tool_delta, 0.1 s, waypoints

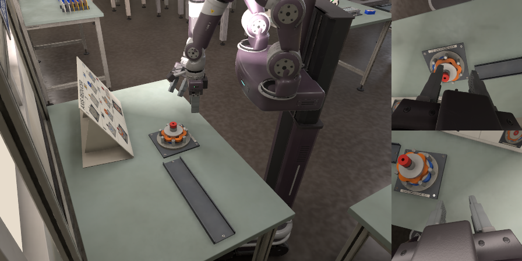R -73 674 1150, -38 82 -43, -75 0 66, 46. L 8 611 945, 0 100 0, 10 0 -99, 50. Base. Camera 804, 1 61 79, 100 -2 0

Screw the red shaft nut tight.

done
